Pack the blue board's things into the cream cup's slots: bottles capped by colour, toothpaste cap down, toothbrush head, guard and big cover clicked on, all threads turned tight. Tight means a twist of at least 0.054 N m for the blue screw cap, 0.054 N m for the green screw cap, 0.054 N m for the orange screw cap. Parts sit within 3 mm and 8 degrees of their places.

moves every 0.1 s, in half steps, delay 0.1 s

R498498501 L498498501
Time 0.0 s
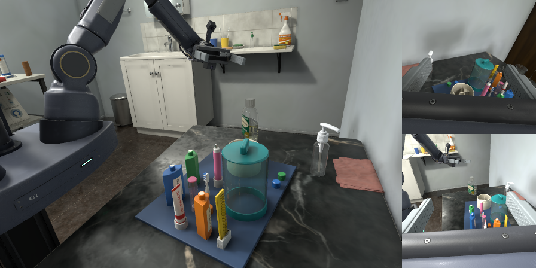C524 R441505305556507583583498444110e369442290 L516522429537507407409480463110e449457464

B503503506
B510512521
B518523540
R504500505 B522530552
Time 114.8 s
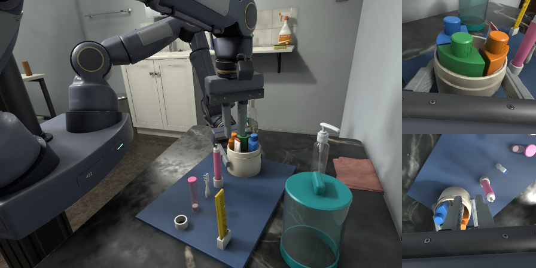C524 R513555368500600501401500487019e465473314 L523581386526526407404500473089e490496471

R465480374498568501500e427458433
R465480374498568501500
R464482376498564501500
R470502395500554500500
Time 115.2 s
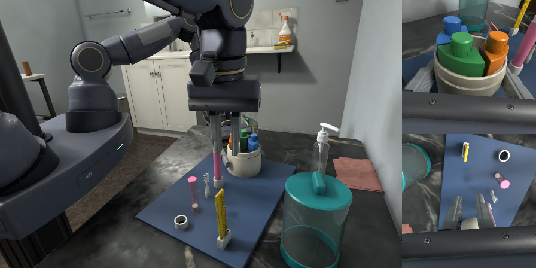C524 R507551342500600500406500535019e450464299 L523581386526526407404500473089e490496471

R480538434500534500500
R491548469500516500500
R497528488498506501500
hold
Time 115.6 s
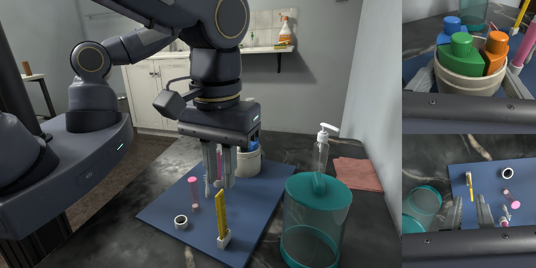C524 R503557329500600500417500555019e443462294 L523581386526526407404500473089e490496471

hold
hold
R499526503502498499500
R497548503
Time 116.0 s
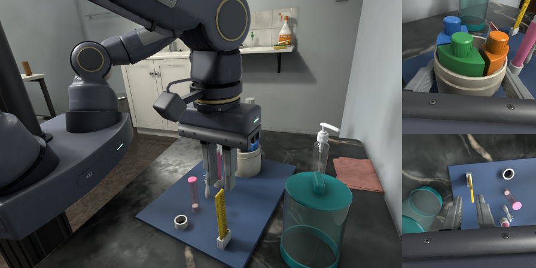C524 R504557329500600500417500555019e444462294 L523581386526526407404500473089e490496471

R496540502500498500500
R498512501500498500500
hold
hold
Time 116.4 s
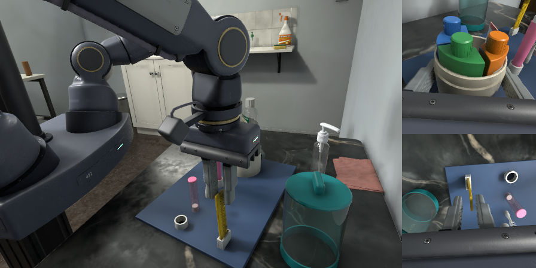C524 R503564330500600500416500554019e447465293 L523581386526526407404500473089e490496471

R498498501500500500480
hold
hold
hold
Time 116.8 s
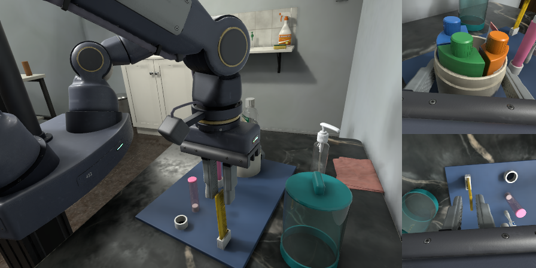C524 R503564330500600500416500554016e447465293 L523581386526526407404500473089e490496471

hold
hold
R500492500
R500458500
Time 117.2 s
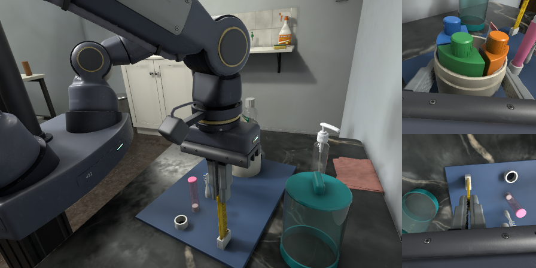C524 R503564330500600500416500554003e447465293 L523581386526526407404500473089e490496471

R502422510500494500500
R513416540500478500500e496484515
R526430576500460500500e526504526
R536444598500448500500
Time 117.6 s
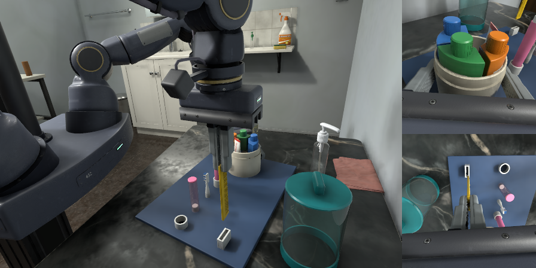C524 R505550335500600500411500545003e444461295 L523581386526526407404500473089e490496471

R539450605500442500500
R538454603500442500500
R540454607500442500500
R538456603499444498500
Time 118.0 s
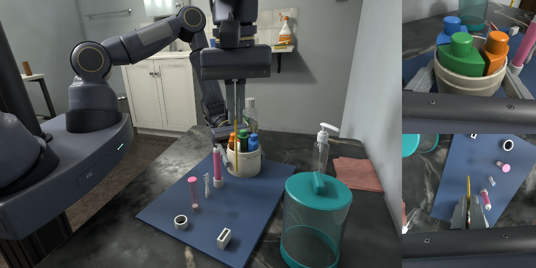C524 R514540357499600500400499506003e454465305 L523581386526526407404500474089e490496471

R539456605501442497500
R537470600502446499500
R533492590500450500500
R521530558499468498500
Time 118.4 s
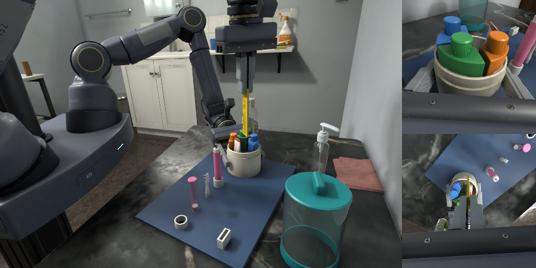C524 R522533378499600500406499466003e465470321 L523581386526526407404500474089e490496471

R509556526501484497500
R502548504
hold
hold
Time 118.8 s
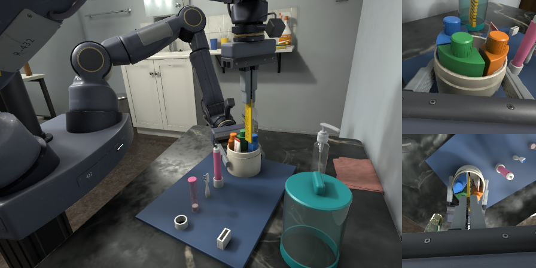C524 R524541384500600500410500456003e470476327 L523581386526526407404500473089e490496471

hold
R498506496500502500500
R496516495
R497528497
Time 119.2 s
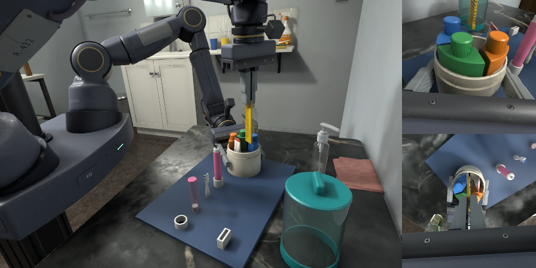C524 R524542384500600500410500456003e470476327 L523581386526526407404500473089e490496471

R497532497
R499536498
R499532498
R497528499
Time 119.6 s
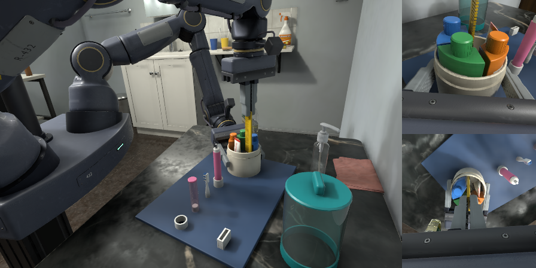C524 R524549384500600500410500457003e471478326 L523581386526526407404500474089e490496471

R497522499
R497512499
R497504499
hold
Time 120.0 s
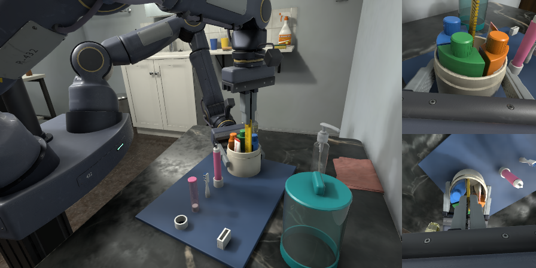C524 R524553384500600500410500457003e472480326 L523581386526526407404500474089e490496471

hold
R497516499
R497536499
R497548499
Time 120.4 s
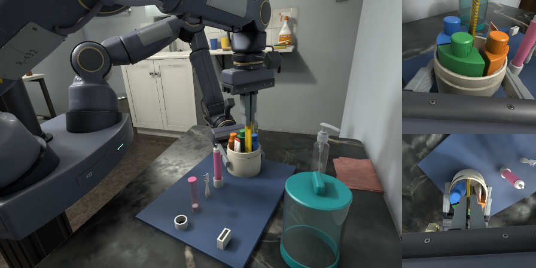C524 R524556384500600500410500457003e472480326 L523581386526526407404500473089e490496471

R499542498
R499526498
R497508499
hold
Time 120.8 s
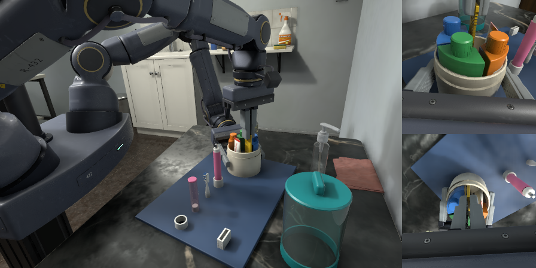C524 R524563384500600500410500457003e474484326 L523581386526526407404500474089e490496471

hold
R499498498500500500522
hold
hold
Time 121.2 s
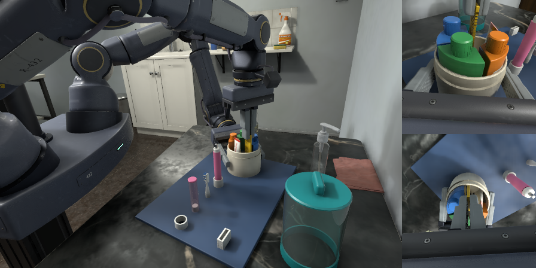C524 R524563383500600500410500457003e474484326 L523581386526526407404500473089e490496471

hold
hold
hold
R497492499
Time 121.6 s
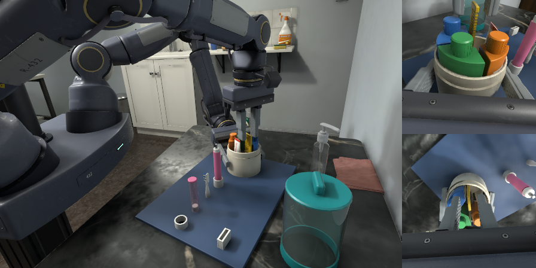C524 R524563384500600500410500457025e474484326 L523581386526526407404500473089e490496471

R495462498497500499500e495490498
R488432497494496496500
R463434485484484483500
R434454474472472471500
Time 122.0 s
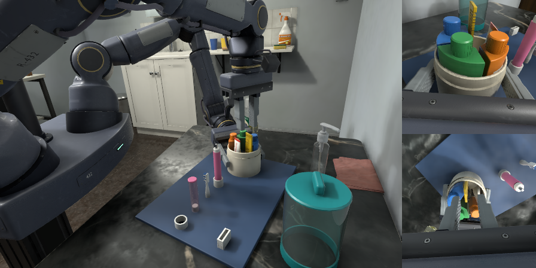C524 R523554383502600497411501455025e473481326 L523581386526526407404500474089e490496471

R418482466463464464500
R415498465460462463500
R413504466460462463500
R412504468460462463500
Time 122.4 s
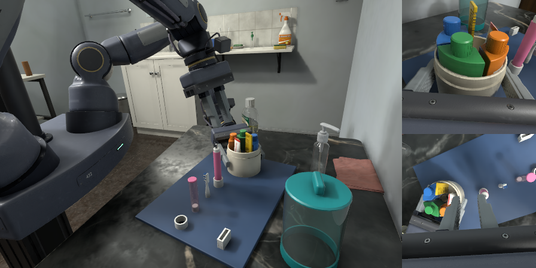C524 R506551376532592476427508432025e462465325 L523581386526526407404500473089e490496471

R415508469460462463500e474466540
R414516472460462463500e490484557
R431540477468470470500e518512571
R447568484475478478500e545544588
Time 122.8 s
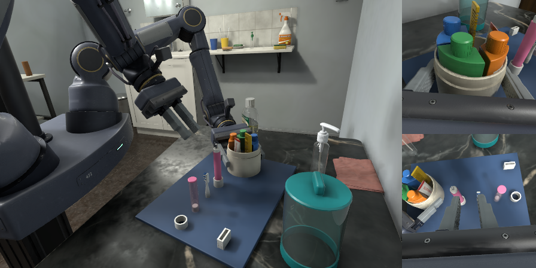C524 R489554370562571466449503414025e455457333 L523581386526526407404500473089e490496471

R475586487488488488500
R498592490
R521584484
R535560480
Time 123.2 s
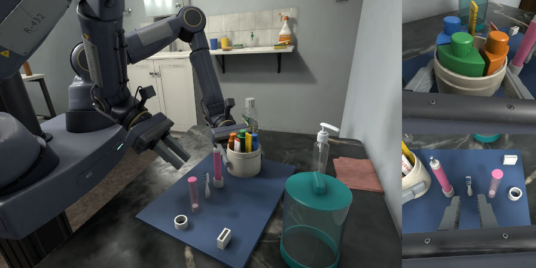C524 R486572368570563466456500410025e465469349 L523581386526526407404500473089e490496471

R526532484
hold
hold
R497498499
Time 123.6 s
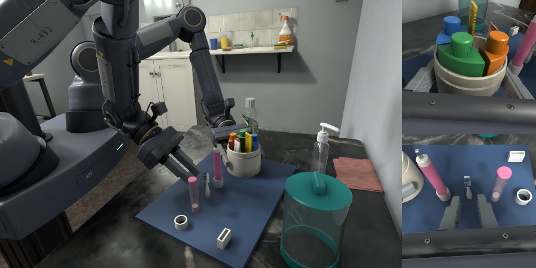C524 R491578366570563466456500410025e470475348 L523581386526526407404500473089e490496471

R501502497
R514512492
R526526484
R535532480
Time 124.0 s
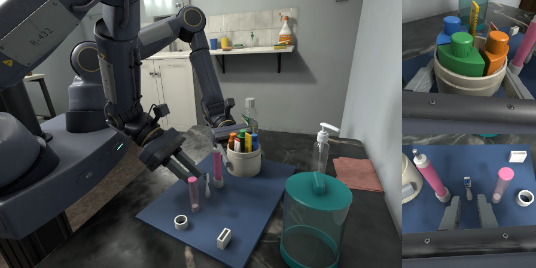C524 R493580365570563466456500410025e470476348 L523581386526526407404500473089e490496471

R533530481500498500500
R521518489
R507506495
R497500499500500500500
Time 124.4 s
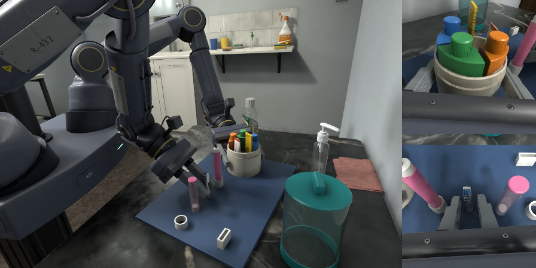C524 R499585362570563466457500410025e473480345 L523581386526526407404500473089e490496471

hold
hold
hold
R499498498500500500475
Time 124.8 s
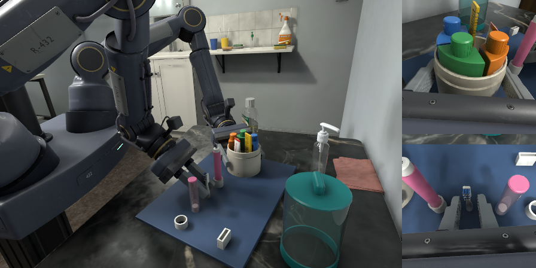C524 R498585362570563466457500410025e473481345 L523581386526526407404500473089e490496471

hold
hold
hold
hold
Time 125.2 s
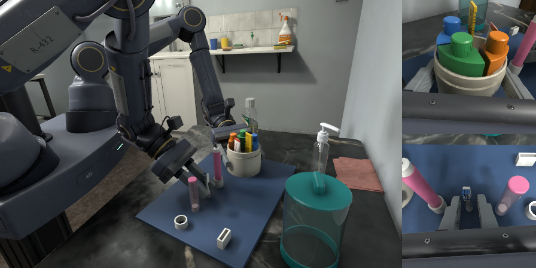C524 R498585362570563466457499410020e473480345 L523581386526526407404500473089e490496471

hold
hold
hold
R498482501
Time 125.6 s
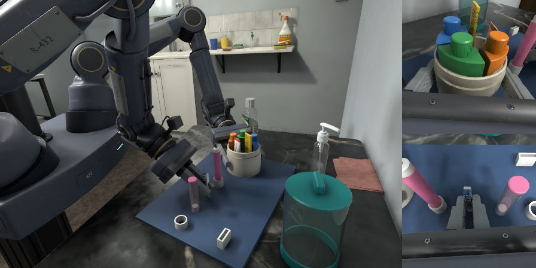C524 R498585362570563466457499410010e473480345 L523581386526526407404500473089e490496471

R498450501
R498420501
R500406500
R505404507
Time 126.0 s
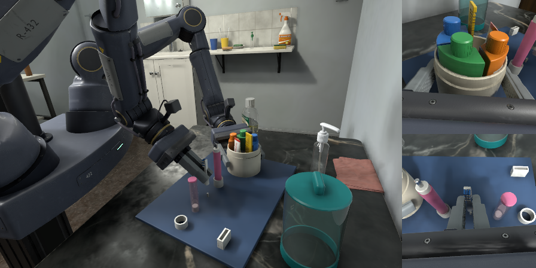C524 R498574362570563466457500410010e469473342 L523581386526526407404500473089e490496471

R512406517
R520408531
R526416541
R526444541
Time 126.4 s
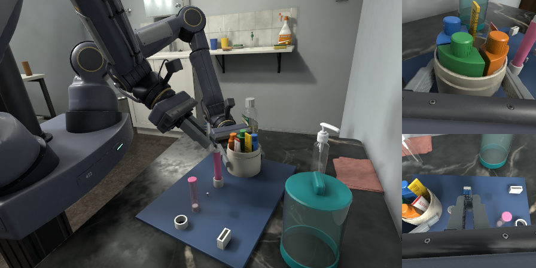C524 R502555367570563466457499410010e457458337 L523581386526526407404500473089e490496471

R519490529
R509518516
R502514506
hold
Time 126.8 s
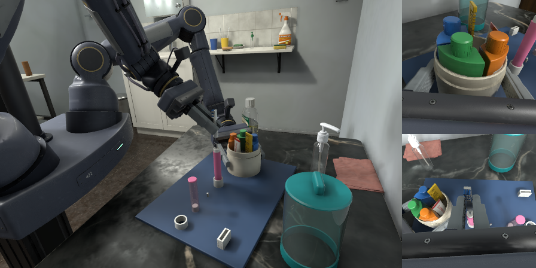C524 R505552372570563466457499410010e457458339 L523581386526526407404500473089e490496471

hold
R497508499
R497516499501500497500
R499526498
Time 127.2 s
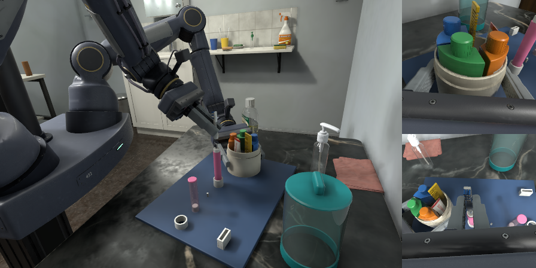C524 R505554372570563466457500410010e457458340 L523581386526526407404500473089e490496471

R498530496
R499520498
R497508499
hold
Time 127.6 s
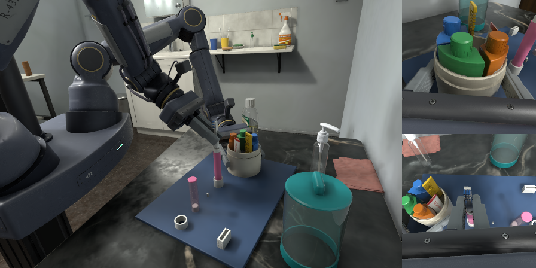C524 R505558372570563466457500410010e460462342 L523581386526526407404500473089e490496471

hold
R497508499
R497520499
R497526499
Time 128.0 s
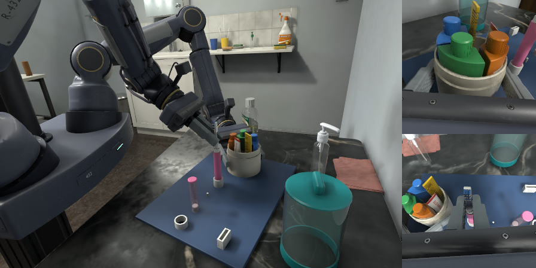C524 R505559372571562466457501410010e461462342 L523581386526526407404500473089e490496471

R497532497
hold
hold
hold
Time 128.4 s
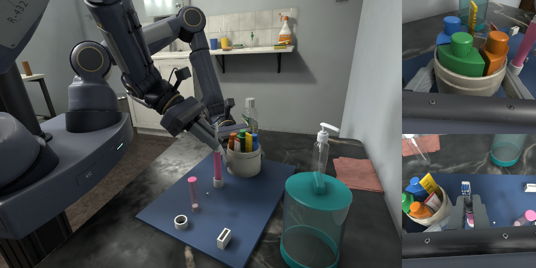C524 R505561372571561466457500410010e462464344 L523581386526526407404500473089e490496471

R497510497
R497504497
R497490499
R497476499
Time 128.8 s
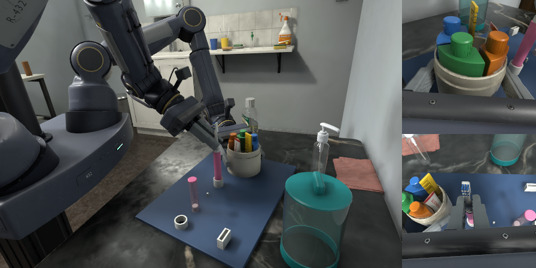C524 R505561372571562466457500410010e462464344 L523581386526526407404500473089e490496471

R497476499
hold
hold
hold
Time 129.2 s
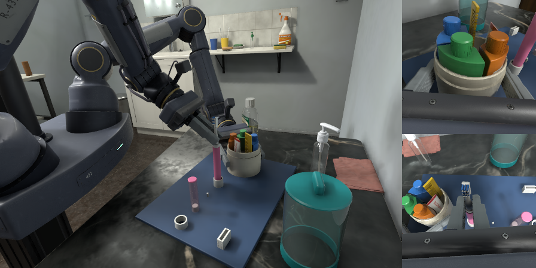C524 R505558372570563466457500410010e460461342 L523581386526526407404500474089e490496471

R497458499
R501418502500496500500e459456461
R512396512500478500500
R527404521500456500500
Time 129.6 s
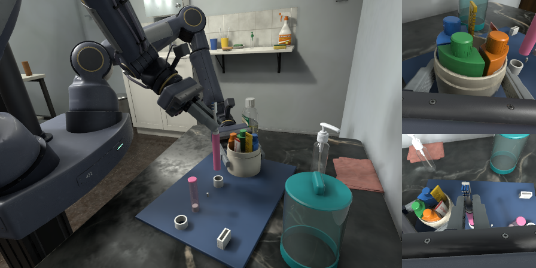C524 R506548373571563468459500409010e456457338 L523581386526526407404500473089e490496471

R535424531500440500500
R537440536500430500500
R537456541500426500500
R535458539502426499500
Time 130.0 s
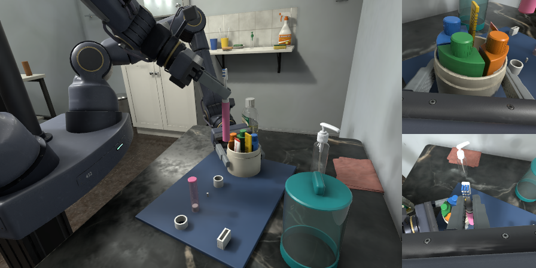C524 R513533380578563501501500400010e444449324 L523581386526526407404500473089e490496471

R530464535502434499500
R526468530500440500500
R524480529500446500500
R521502528501450497500e525528472
